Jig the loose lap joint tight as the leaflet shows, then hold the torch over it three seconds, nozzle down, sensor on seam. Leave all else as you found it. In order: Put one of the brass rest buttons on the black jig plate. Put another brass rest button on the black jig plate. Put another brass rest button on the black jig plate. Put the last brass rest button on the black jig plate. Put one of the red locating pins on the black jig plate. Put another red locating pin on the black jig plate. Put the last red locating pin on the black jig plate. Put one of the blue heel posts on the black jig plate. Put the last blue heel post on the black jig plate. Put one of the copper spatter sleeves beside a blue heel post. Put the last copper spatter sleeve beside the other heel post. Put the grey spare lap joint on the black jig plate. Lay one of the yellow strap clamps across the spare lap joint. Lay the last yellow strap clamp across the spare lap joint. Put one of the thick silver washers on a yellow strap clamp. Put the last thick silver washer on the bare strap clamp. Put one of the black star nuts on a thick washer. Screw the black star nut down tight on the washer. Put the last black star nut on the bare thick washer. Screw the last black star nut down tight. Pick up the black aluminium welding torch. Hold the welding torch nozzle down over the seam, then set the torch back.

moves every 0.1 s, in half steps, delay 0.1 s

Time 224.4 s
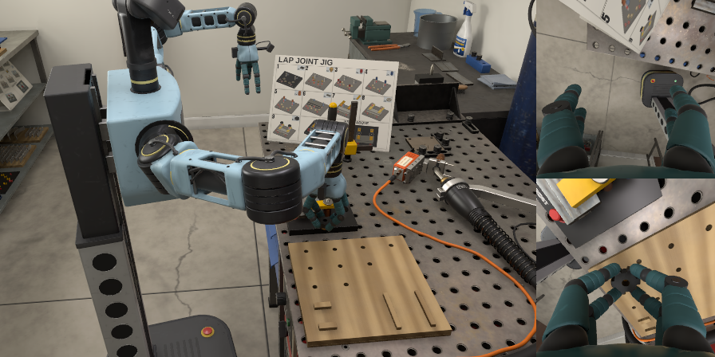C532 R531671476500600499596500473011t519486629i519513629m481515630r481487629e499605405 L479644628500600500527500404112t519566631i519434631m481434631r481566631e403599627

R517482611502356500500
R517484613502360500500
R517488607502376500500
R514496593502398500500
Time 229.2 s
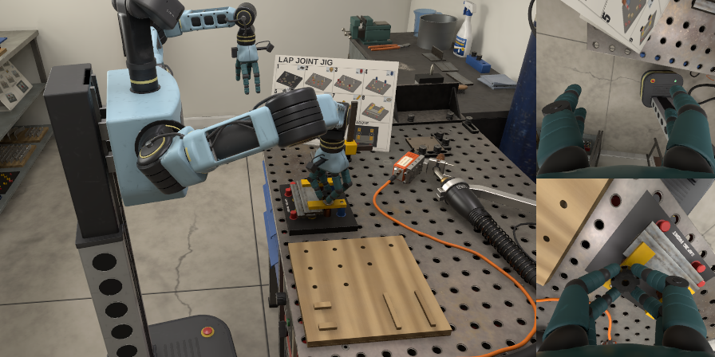C532 R536674506500600500433500574012t519486630i519515630m481514630r481485630e510590439 L479644628500600500527500404112t519566631i519434631m481434631r481566631e403599627

R500502498500622500500t499505498i501491496m501490496r501509496
R500502498500586500500t500501500i500501500m500501500r500501500
R500502498500550500500t500498500i500502500m500502500r500498500
Rt500496500i500504500m500504500r500496500
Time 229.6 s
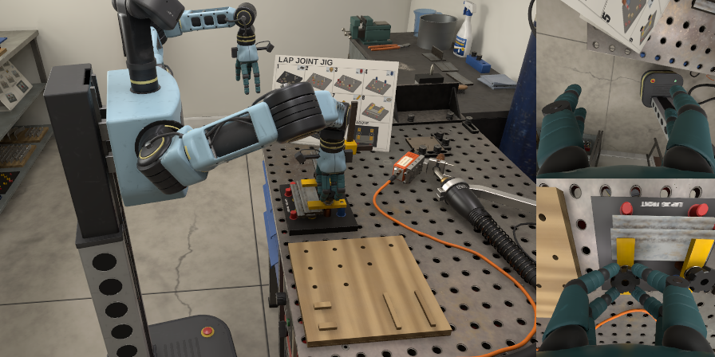C532 R536674506500600500491500600015t519485630i519516630m481515630r481484630e509588441 L479644628500600500527500404112t519566631i519434631m481434631r481566631e403599627

Rt499490500i500510500m500510500r500490500
Rt499489501i500512501m500512501r500488501
Ri500509501m500508501r500492501
R498498498t500497501i500503501r500497501
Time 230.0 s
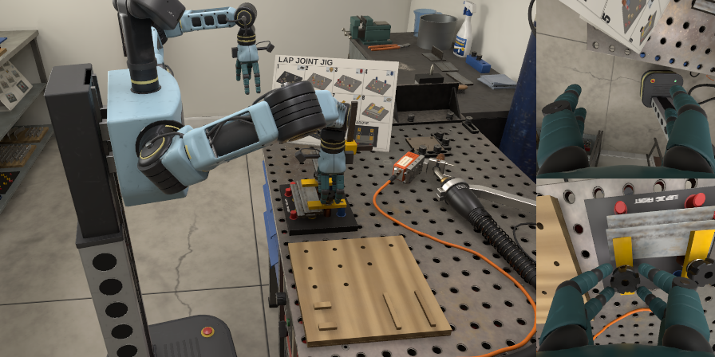C532 R536674506500600500498500600035t519474631i519526630m481525631r481474630e509588441 L479644628500600500527500404112t519566631i519434631m481434631r481566631e403599627

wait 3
R500500496
hold
R498498496
hold
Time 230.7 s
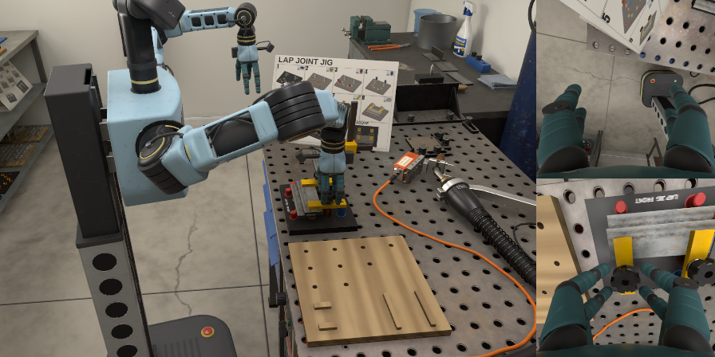C532 R537674506500600500498500600038t519473631i519527631m481527631r481473631e509588441 L479644628500600500527500404112t519566631i519434631m481434631r481566631e403599627

hold
hold
R498500498502452500500
R498500498502404500500
R498500496500368500500
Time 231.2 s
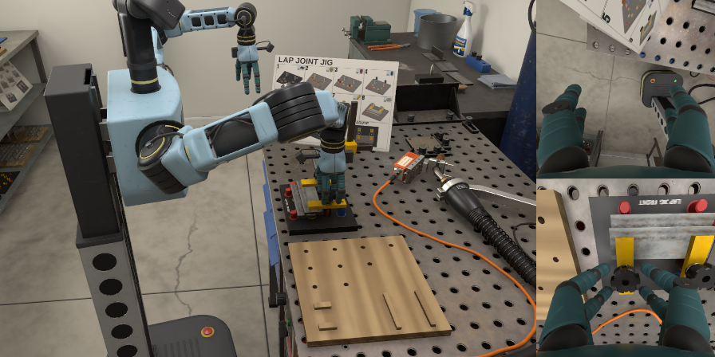C532 R536674506500600500484500599038t519473631i519527631m481527631r481473631e509588441 L479644628500600500527500404112t519566631i519434631m481434631r481566631e403599627

R500500496500356500500
R500500498500354500500
R498500498500354500500
R498498498500354500500e506520494
